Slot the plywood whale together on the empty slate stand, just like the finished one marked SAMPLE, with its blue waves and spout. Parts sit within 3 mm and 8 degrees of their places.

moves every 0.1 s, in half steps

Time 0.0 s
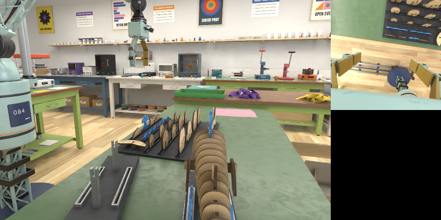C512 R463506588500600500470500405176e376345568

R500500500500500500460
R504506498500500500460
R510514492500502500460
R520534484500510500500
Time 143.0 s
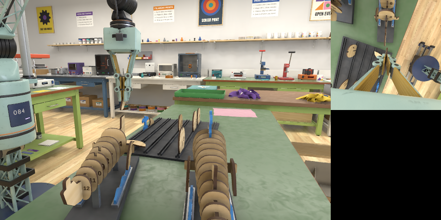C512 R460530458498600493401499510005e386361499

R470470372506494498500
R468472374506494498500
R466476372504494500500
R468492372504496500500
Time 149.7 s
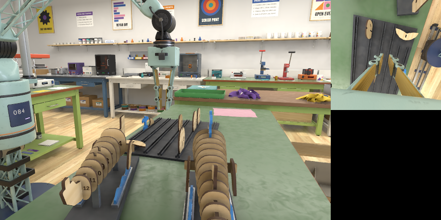C512 R500545495499600499404499526022e413383515

R566522612502506498500
R566520610502506498500
R564518604502506496500
R558520592
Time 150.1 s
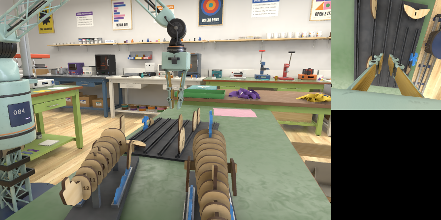C512 R514549517499600499405499531022e421392529

R544522574
R534526552
R518528530
R508524510
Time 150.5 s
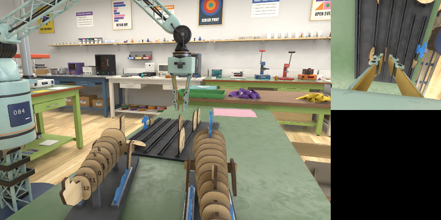C512 R520555528499600499405499530022e426399536

R500516500
R500508498502502498500
hold
hold
hold
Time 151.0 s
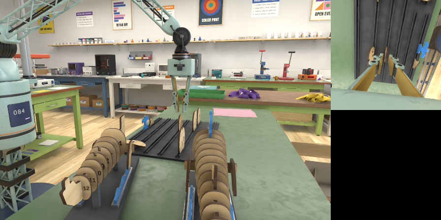C512 R520556527500600500405500531022e427400535

R498506500
R498514500
R498524500
R500526498502498500500
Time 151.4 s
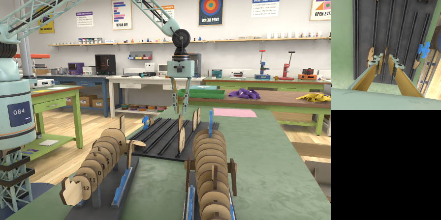C512 R520559527500600500405500531022e428401535

R500522498
R500512500500500500478
R500506502
hold
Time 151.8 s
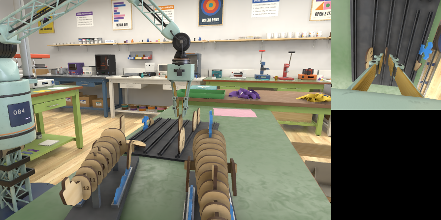C512 R520562527500600500405500531017e429403535

hold
hold
hold
R500498500
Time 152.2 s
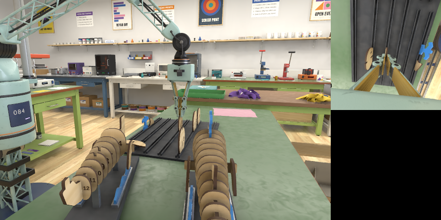C512 R520562527500600500405500531004e429403535

R500486500
R500470500
R500444500
R498422494
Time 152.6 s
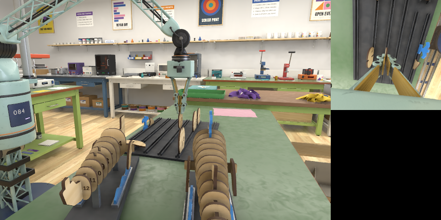C512 R520556527500600500405500531004e426399535

R486410472500498500500
R472412442500494502500
R458430414502484502500
R450450394502470504500
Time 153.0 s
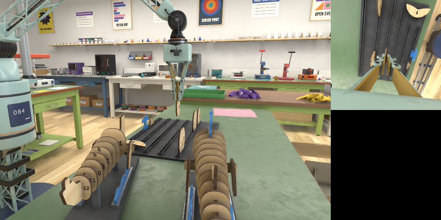C512 R515539517501600500403501525004e418386529

R444466386500456504500
R444470384500446502500
R442472384498438502500
R444474382498436502500
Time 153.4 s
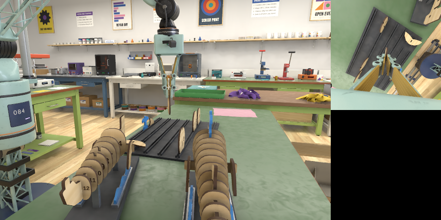C512 R504532495501600501400502493004e409378515

R444476384498436502500
R444476382498438502500
R442474384496436502500
R444474384496436502500
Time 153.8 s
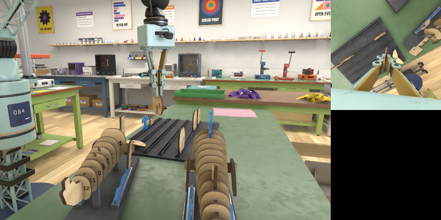C512 R491526468501600502418502443004e400373502

R444474384496438502500
R446474382498438502500
R444474382498436502500
R444476384498436502500
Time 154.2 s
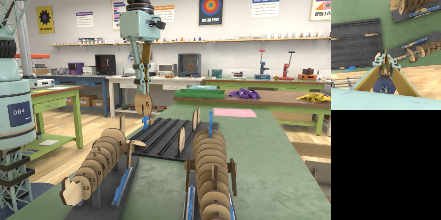C512 R479521443501600502453502412004e392371489

R444478384496440500500
R444480384496446500500
R446490386498460502500
R448506392498474502500
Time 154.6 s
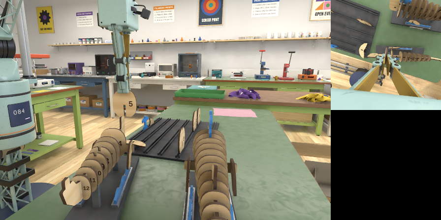C512 R467516419501600502490502401004e384371476

R460530414498486502500
R470546440
R486552468
R496544486
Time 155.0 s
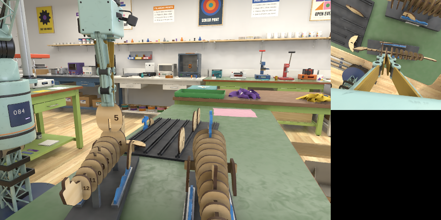C512 R460525405500600502496502400004e383377466

R500528498
R502520502
hold
R500504502
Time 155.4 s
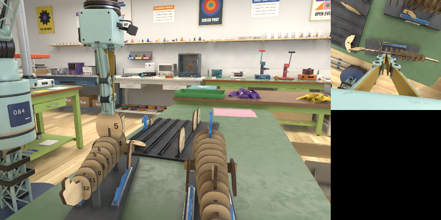C512 R460529404500600501496501400004e385379466

hold
hold
hold
R500502500498500500500
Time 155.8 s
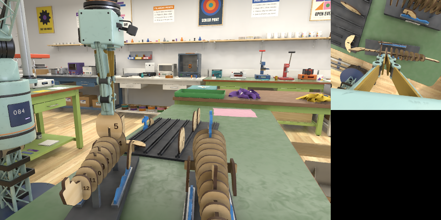C512 R460529404500600501496501400004e384379466

R500504500
R500508502
R500510502
R500512500
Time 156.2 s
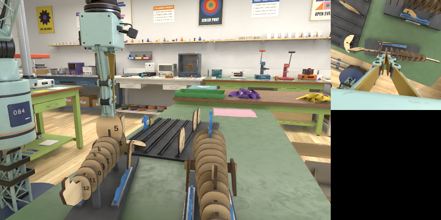C512 R460531405500600500496500400004e385379466

R500510498
R500510498
R500510500
R500510500498500498500
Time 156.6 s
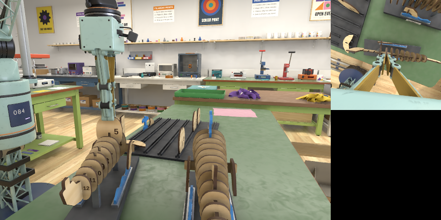C512 R460533405500600500496500400004e386380465

R500510500
R500510500
R502512500
R502512500
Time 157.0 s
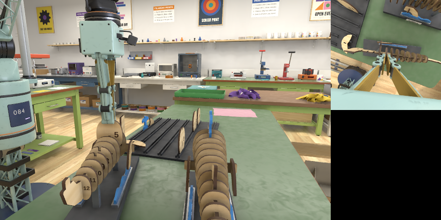C512 R460536405500600499496499400004e386381465

R500512500
R500512500
R500512500
R502512500
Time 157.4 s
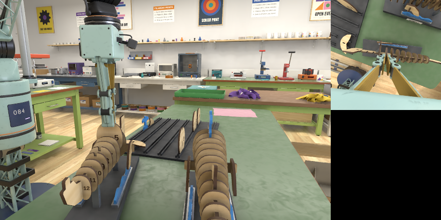C512 R460538405500600499496499400004e387382465

R502512500
R500512500
R500512500
R500512500
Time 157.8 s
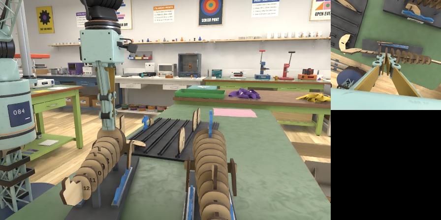C512 R460540405500600499496499400004e387383464

R502510500
R502514498
R500512500
R500512500
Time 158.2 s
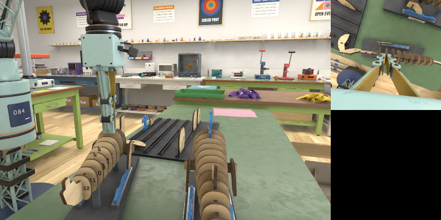C512 R460543405500600500496500400004e388385464

R500510500
R502510498
R502510498
R500508498
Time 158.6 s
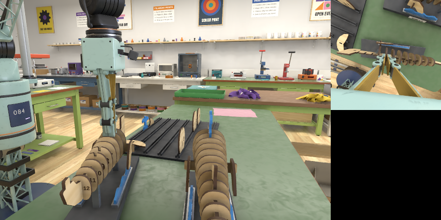C512 R460545405500600500496500400004e389386463

hold
hold
R502502500500500500510
R502502500500500500507
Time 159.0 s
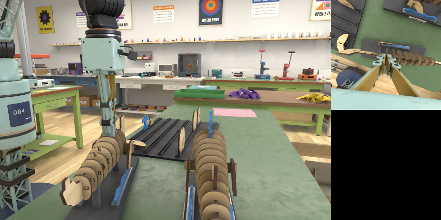C512 R460545405500600500496500400004e389386463

hold
hold
hold
hold
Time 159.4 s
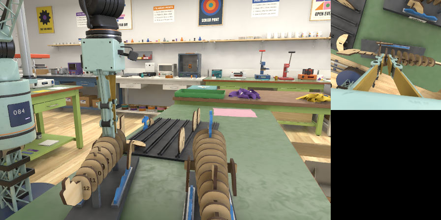C512 R460545405500600500496500400013e389386463

R498494500
R500482500
R502462504
R506440510
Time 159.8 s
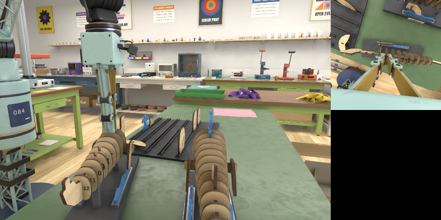C512 R460542405501600499496500400013e388384464

R518430532
R536432564500504502500
R554454594500512502509
R564480612500520502500
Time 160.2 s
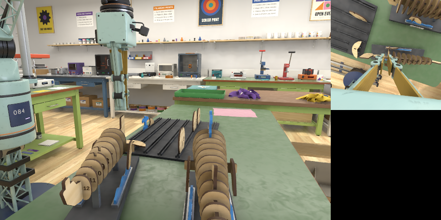C512 R469528420501600499490499401017e388376474

R568504616502530500500
R570516618502540500500
R568518618502548500500
R568520618502550500500
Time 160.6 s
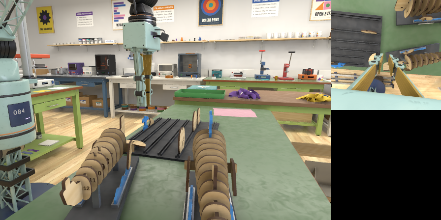C512 R483531445499600498460498408022e397377488

R568520616502550498500
R568520616504552498500
R566520616504552498500
R566520616502552498500
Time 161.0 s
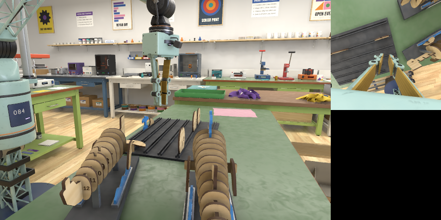C512 R498535469499600499429498430022e407381501

R568518616502550496500
R568520618502550498500
R568520616502552498500
R566520618502552496500
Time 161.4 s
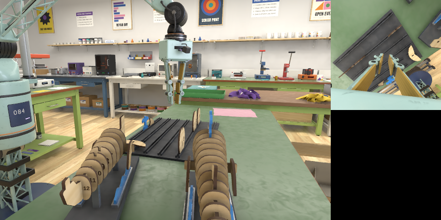C512 R512539494499600499408498462022e416388515

R566520616502552496500
R568520616502550496500
R568522616502550498500
R568520616502550496500
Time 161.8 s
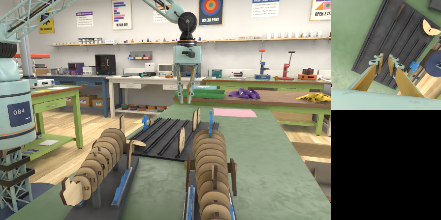C512 R526543519498600499400498499022e425397529

R568520616502548496500
R566520616502542496500
R566522610502532496500
R560524600502520496500
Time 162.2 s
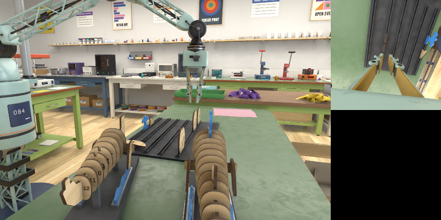C512 R540547543498600499404499527022e433411544

R550524584502512496500
R538526564
R526526540
R512524516
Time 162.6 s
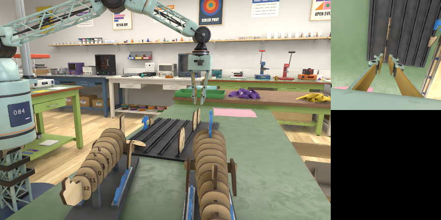C512 R547552555499600499405499531022e438423552

R504518502
hold
R500502498502500498500
hold
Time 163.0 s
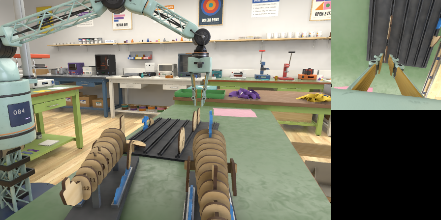C512 R547554555500600500405500531022e438424552

hold
R500508500
R500516500
R500528500
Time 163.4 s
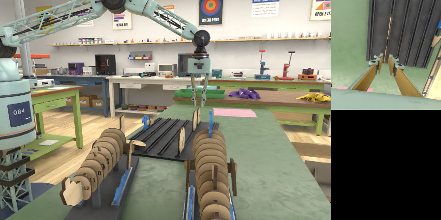C512 R547556555500600500405500531022e438424552

R500532500
R500526500
R500516500502500500478
R500506500
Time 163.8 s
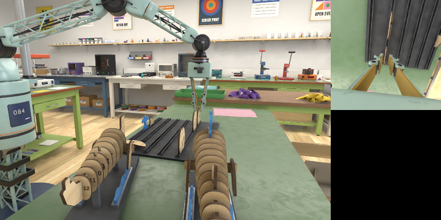C512 R547561555500600501405500531022e440427551

hold
hold
R500500500
hold
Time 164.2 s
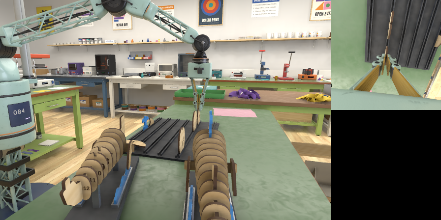C512 R547561555500600501405500531005e440427551

R500498500
R500488500
R500472500
R500444500
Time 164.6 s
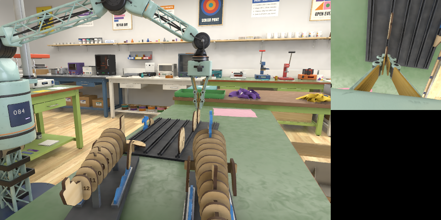C512 R547558555500600501405500531004e439426551

R498420498
R492398488
R482392470
R464406442500494502500
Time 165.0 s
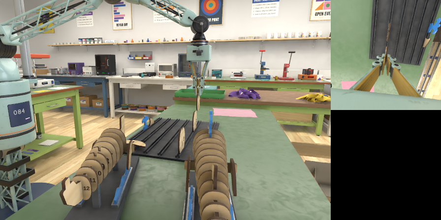C512 R545539552501600500405501531004e434413550

R446426416500488502500
R436454400500476502500
R432470394500466504500
R430482392498456504500
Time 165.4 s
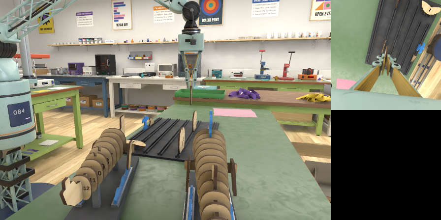C512 R531527530502600501401502511004e424394539

R430486390498450504500
R430488388498446504500
R430490388498446504500
R430490390498446504500
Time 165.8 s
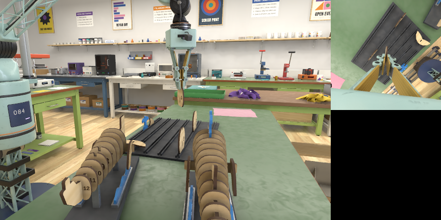C512 R516525507501600501404502471004e415383526

R430488390498446502500
R430490390498446504500
R430488388498446504500
R430488388496446502500
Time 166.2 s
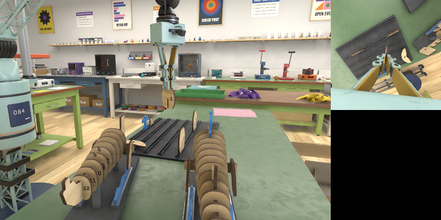C512 R502522483501600501423502436004e406376513

R430488390496446502500
R430488390498446502500
R430490388498446502500
R430490388498446502500
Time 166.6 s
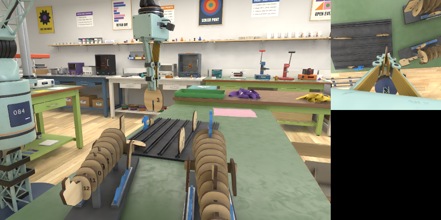C512 R487520460501600501454502411004e397370500

R430490390498448502500
R432490390496452502500
R430490392496456502500
R432496394496466502500
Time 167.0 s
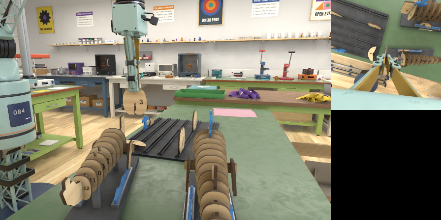C512 R472518437501600501487501401004e388367488

R436506398498476502500
R446520414498488502500
R458530434498496502500
R476536462
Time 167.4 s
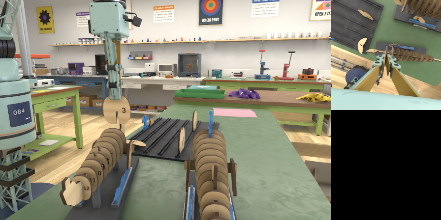C512 R461522421501600502496502400004e383369477

R490536482496500502500
R498530496
R500520500
hold
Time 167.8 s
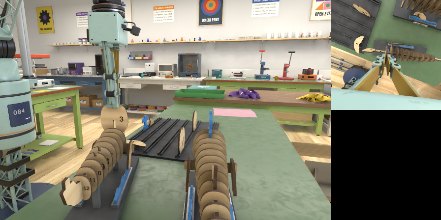C512 R461528420500600500496500400004e384372475

hold
hold
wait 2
R500502500
R500504500
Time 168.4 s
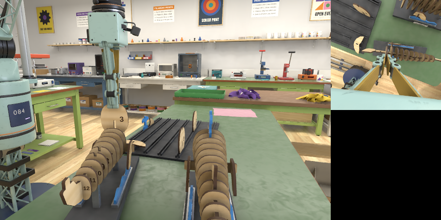C512 R461528420500600500496500400004e384372475

R502508500
R502510500
R500512500
R498512500
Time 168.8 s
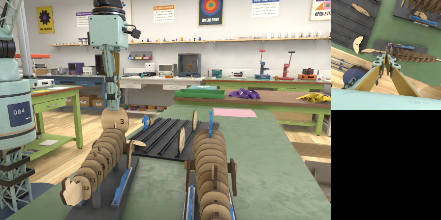C512 R461530420500600500496500400004e385373475

R500512500
R500512500
R500512502
R500510502
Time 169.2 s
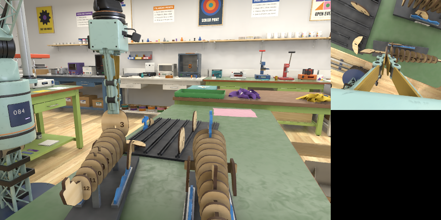C512 R461532420500600500496500400004e386374474

R500510500
R500512500
R500512500
R500512500
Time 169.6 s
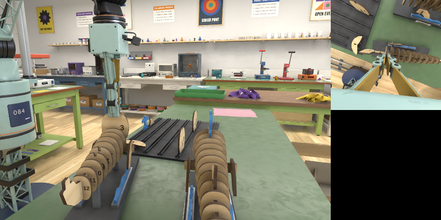C512 R461535420500600500496500400004e387376473

R500510500500500500500
R500510500
R500510500
R500512500
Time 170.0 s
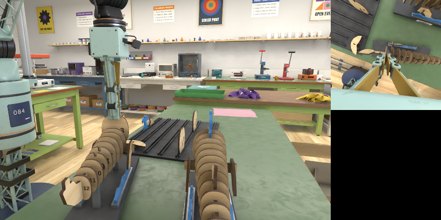C512 R461537420500600500496500400004e388377473

R500512500
R500512500
R500510500
R500512500
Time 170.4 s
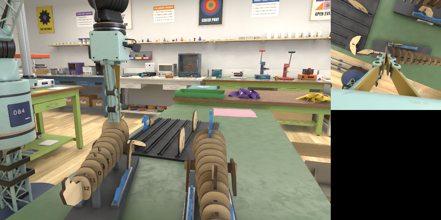C512 R461539420500600500496500400004e388378472

R500512500
R500512500
R500510500
R500510500
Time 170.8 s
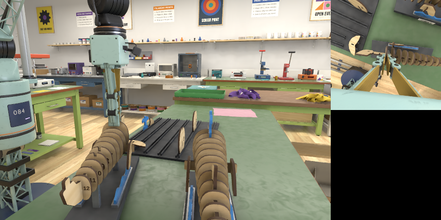C512 R461542420500600500496500400004e389379472

R500510500
R500512500
R500512500
R500510500
